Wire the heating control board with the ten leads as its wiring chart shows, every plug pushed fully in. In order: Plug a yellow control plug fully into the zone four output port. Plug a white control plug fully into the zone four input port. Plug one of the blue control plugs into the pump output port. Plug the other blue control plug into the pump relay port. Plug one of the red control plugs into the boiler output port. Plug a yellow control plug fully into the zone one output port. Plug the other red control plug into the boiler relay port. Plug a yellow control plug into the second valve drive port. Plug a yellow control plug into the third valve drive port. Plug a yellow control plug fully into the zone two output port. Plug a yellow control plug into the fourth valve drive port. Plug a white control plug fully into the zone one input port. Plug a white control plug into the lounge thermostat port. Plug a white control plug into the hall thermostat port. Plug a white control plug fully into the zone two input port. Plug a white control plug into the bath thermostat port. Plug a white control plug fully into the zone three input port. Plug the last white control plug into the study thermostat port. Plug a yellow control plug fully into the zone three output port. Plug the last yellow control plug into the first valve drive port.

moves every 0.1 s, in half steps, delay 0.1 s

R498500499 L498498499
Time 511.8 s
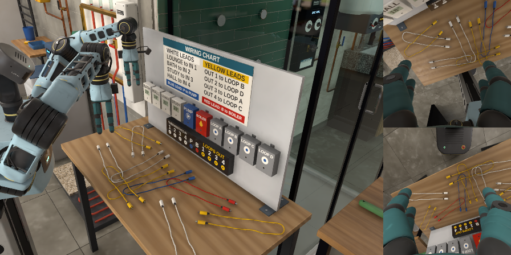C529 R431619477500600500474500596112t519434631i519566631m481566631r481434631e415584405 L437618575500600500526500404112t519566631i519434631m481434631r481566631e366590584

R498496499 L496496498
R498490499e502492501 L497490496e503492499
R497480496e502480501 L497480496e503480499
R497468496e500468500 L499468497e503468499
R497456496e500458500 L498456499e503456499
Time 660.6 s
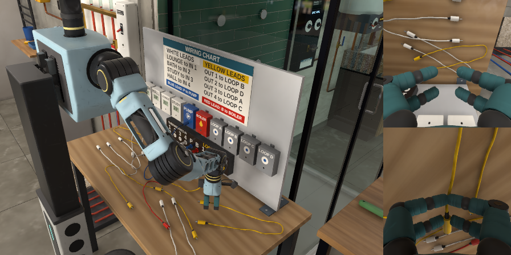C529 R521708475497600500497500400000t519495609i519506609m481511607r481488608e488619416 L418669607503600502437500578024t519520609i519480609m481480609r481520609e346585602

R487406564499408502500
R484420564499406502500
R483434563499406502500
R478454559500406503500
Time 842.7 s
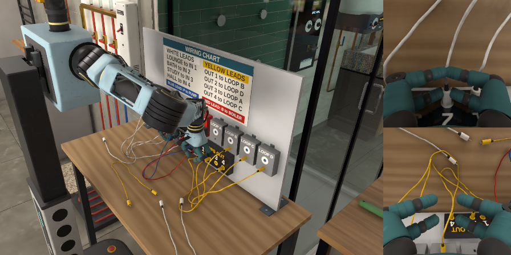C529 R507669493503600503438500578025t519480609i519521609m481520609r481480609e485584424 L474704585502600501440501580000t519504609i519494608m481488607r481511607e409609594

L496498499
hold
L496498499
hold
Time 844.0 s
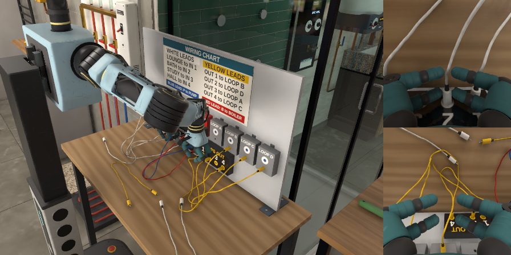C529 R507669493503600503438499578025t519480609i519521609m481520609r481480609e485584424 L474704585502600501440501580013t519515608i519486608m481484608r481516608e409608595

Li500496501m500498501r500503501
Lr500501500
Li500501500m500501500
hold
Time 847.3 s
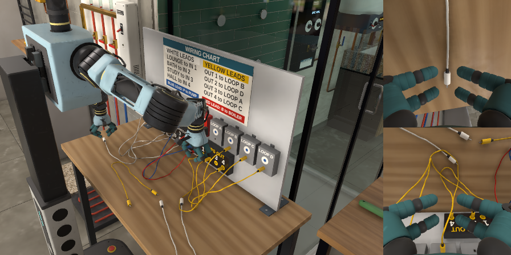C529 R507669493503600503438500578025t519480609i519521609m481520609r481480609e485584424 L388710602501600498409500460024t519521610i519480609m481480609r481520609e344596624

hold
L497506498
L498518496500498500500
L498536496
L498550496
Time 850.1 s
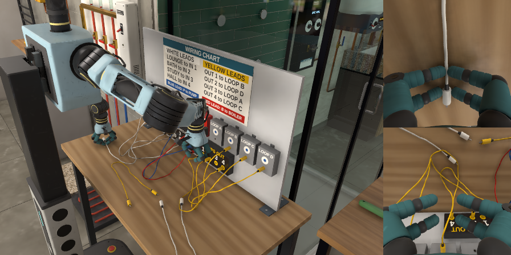C529 R507669493503600503438500578025t519480609i519521609m481520609r481480609e485584424 L388722602501600498409500459000t519507610i519491610m481486609r481513609e349603622

Lt500487488i500520481m500519484r500481484
Li500519483m500518485r500482484
Lt500490491i500516485
hold
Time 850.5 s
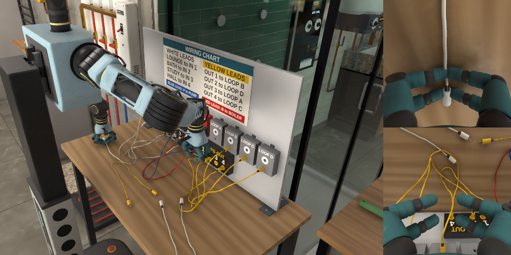C529 R507669493503600503438500578025t519480609i519521609m481520609r481480609e485584424 L388722602501600499409500459000t519505607i519495606m481489607r481511607e349604621

hold
L498488499502500501500
L498472499504500501500
L502440501508502503500
L506412505510506503500
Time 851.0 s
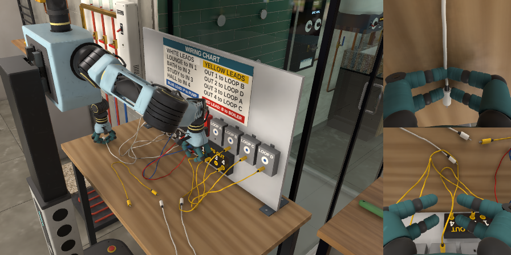C529 R507669493503600503438500578025t519480609i519521609m481520609r481480609e485584424 L388720602500600500409500459000t519505607i519495606m481489607r481511607e349603622

L518382512509518502500e468436518
L532362520506530502500
L544352528503544502500
L554354532502554501500
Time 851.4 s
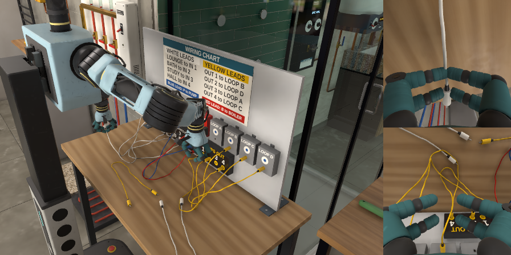C529 R507669493503600503438500578025t519480609i519521609m481520609r481480609e485584424 L392701604499600504405501468000t519505607i519495606m481489607r481511607e343594624

L564374538500568500500
L572400544499578502500
L577430551499586502500
L580452553499590502500i500516486
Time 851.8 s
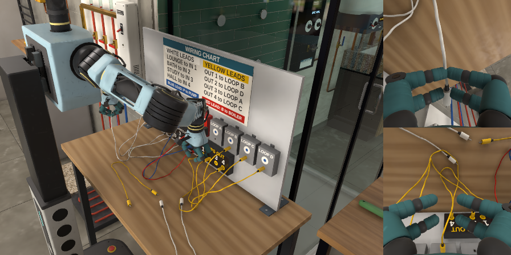C529 R507669493503600503438500578025t519480609i519521609m481520609r481480609e485584424 L402682610501600505400500505000t519505607i519495606m481489607r481511607e340585626

L580464553499590502500e556486516
L580470553499590502500e562486516
L582472555499588502500e566490514
L581476556499584502500
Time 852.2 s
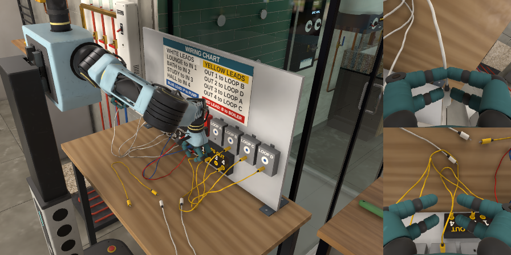C529 R507669493503600503438500578025t519480609i519521609m481520609r481480609e485584424 L415676619501600503414500552000t519505607i519495606m481489607r481511607e347583628

L575486554500564500500
L562496547500540500500
L544504535500518500500
L528506522
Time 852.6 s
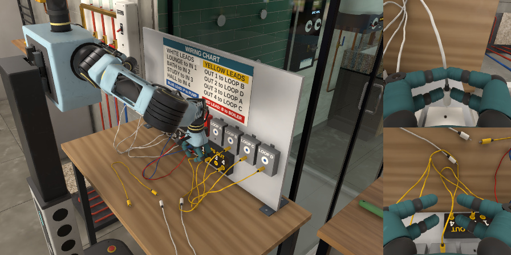C529 R507669493503600503438500578025t519480609i519521609m481520609r481480609e485584424 L427674627501600501436500577000t519505607i519495606m481489607r481511607e357583629

L514502511500502500500
L506500505
hold
Lt500489491
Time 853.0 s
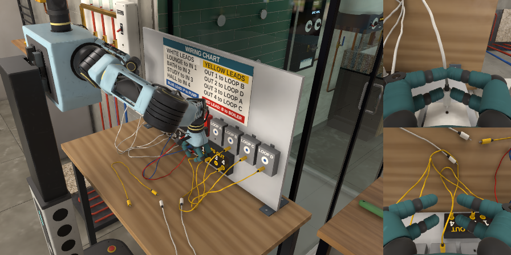C529 R507669493503600503438500578025t519480609i519521609m481520609r481480609e485584424 L430675630501600501438500578000t519505607i519495606m481489607r481511607e361584629

hold
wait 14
L499498502500502500500
L502496504
L505496507
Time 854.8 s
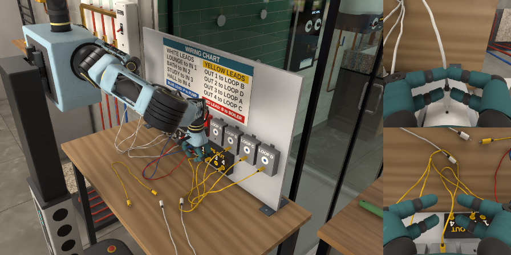C529 R507669493503600503438500578025t519480609i519521609m481520609r481480609e485584424 L430675630501600501438500578000t519505607i519495607m481489607r481511607e361584629

L507498508
L507498508
L508500506
L508498506
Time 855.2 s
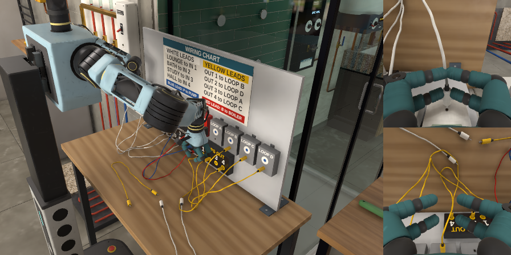C529 R507669493503600503438500578025t519480609i519521609m481520609r481480609e485584424 L431675631501600501438500579000t519505607i519495607m481489607r481511607e362584629

L507498508
L507498508
L509498507
L511498509
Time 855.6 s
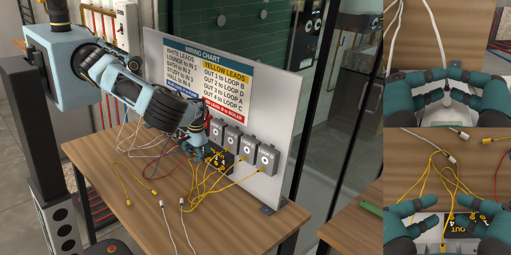C529 R507669493503600503438500578025t519480609i519521609m481520609r481480609e485584424 L432675632501600501438500579000t519505607i519495607m481489607r481511607e364584629

L514498511
L516498515
L516498515
L516498512498500499500
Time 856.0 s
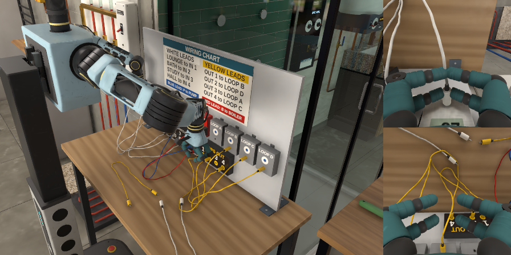C529 R507669493503600503438500578025t519480609i519521609m481520609r481480609e485584424 L434675633501600501438500579000t519505607i519495607m481489607r481511607e365584629

L513498510
L503500502
L494498498500500500500
L492498497
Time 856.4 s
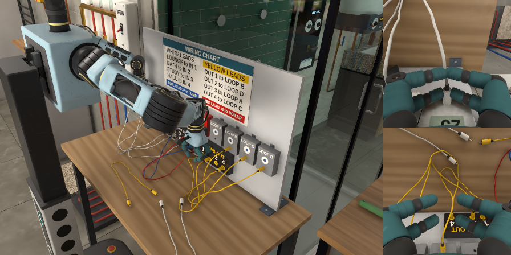C529 R507669493503600503438500578025t519480609i519521609m481520609r481480609e485584424 L435675634501600501438500579000t519505607i519495607m481489607r481511607e366585629

hold
Li500516485
hold
hold
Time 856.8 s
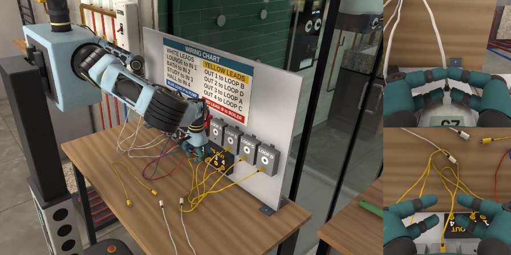C529 R508669493503600503438500578025t519480609i519521609m481520609r481480609e485584424 L435675634501600501439500579000t519505607i519495607m481489607r481511607e365584629

Lt500491493i500514488m500516487r500484487
Lt500500497i500504495m500507494r500493494
Lt500511501i500491501m500496500r500504500
Lt500514502i500486502m500492502r500509501
Lt500514503i500485503m500491502r500509502
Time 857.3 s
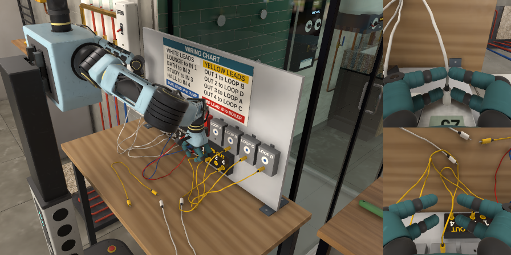C529 R507669493503600503438500578025t519480609i519521609m481520609r481480609e485584424 L435674634501600501439500579005t519511607i519490607m481486607r481513608e365584629

Lt500507502
L498500499i500496501m500497501r500503501
Lt500499500r500501500
Li500501500m500501500r500499500
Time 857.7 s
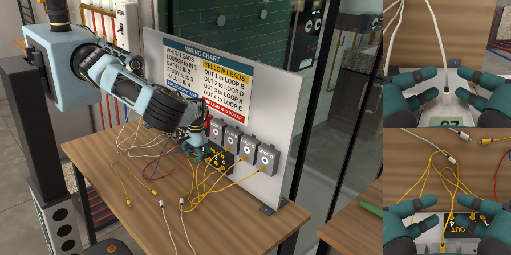C529 R507669493503600503438500578025t519480609i519521609m481520609r481480609e485584424 L434674634501600501438500579026t519521610i519479609m481479609r481521609e365584629

hold
R494500498500498500500 L495494496
R487504494500492500500 L492486494501500498500
R476514489498478499500 L479474488502500497500
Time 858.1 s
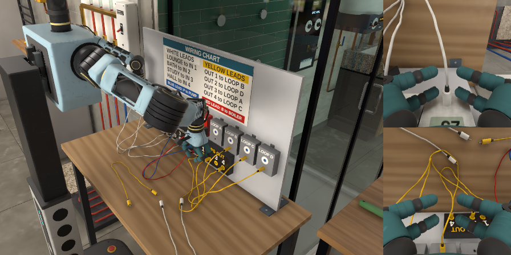C529 R507669493503600503438500578025t519480609i519521609m481520609r481480609e485584424 L434674633501600501439500579024t519520609i519480609m481480609r481520609e365584629

R461524482498462499500 L462462480504500495500e453476504
R444534474497444500500 L428462471e425470502
R426544467496430502500 L390474469
R416550461494420501500 L363490470
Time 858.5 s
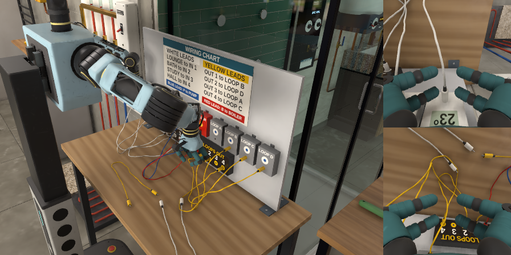C529 R501673490502600502422500563025t519480609i519521609m481520609r481480609e484583423 L428669631503600503439500579024t519520609i519480609m481480609r481520609e358581630

R411554460494416501500 L359500478
R411556460494414501500 L379504486
R411558460496414502500 L411504490
R416574461496416502500 L444504494
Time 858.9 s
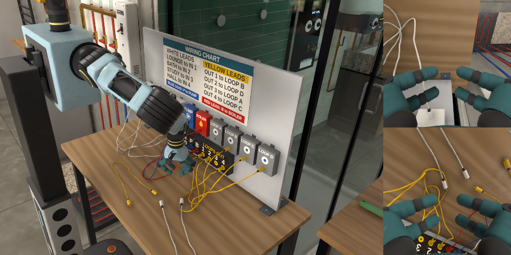C529 R487682484502600500402502522025t519480609i519521609m481520609r481480609e483584421 L407669627504600503439500579024t519520609i519480609m481480609r481520609e339579626

R422594464496422502500 L471502495499498502500
R438612472496440502500
R461618482497462500500
R480604489 L498500499500500500500
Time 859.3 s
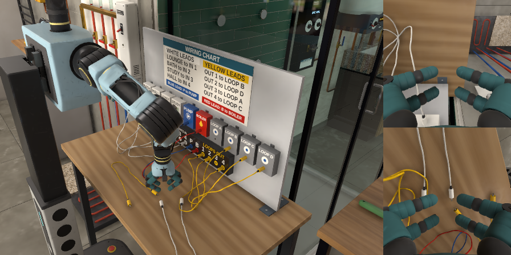C529 R476697479501600498402500481025t519480609i519521609m481520609r481480609e481590422 L402669627503600502438500578024t519520609i519480609m481480609r481520609e333578624

R491578495
R497548498
R497524498
hold
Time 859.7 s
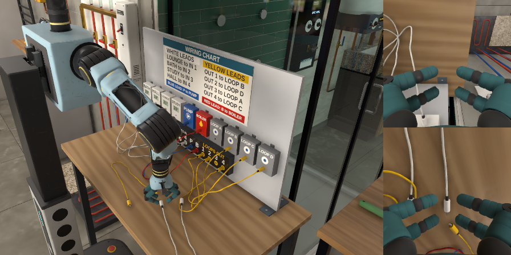C529 R475710478501600498403500476025t519480609i519521609m481520609r481480609e480600426 L402669627503600502438500578024t519520609i519480609m481480609r481520609e332578624

R498502499 L498498499
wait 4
R501500498
hold
hold
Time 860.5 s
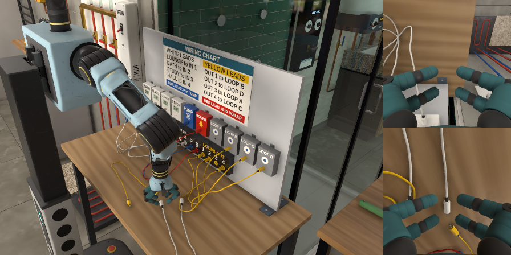C529 R475710478501600498403501477025t519480609i519521609m481520609r481480609e480601426 L402669627503600502438500578024t519520609i519480609m481480609r481520609e332578624

hold
R498508499e505502507
R498518499
R498534499
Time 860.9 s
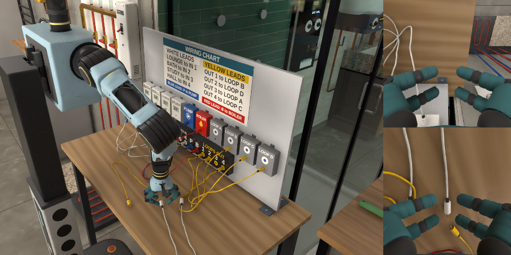C529 R475711478501600498403501477025t519480609i519521609m481520609r481480609e480601426 L402669627503600502438500578024t519520609i519480609m481480609r481520609e332578624

R501546498
R500552500
R500548497
R498536499502500501500
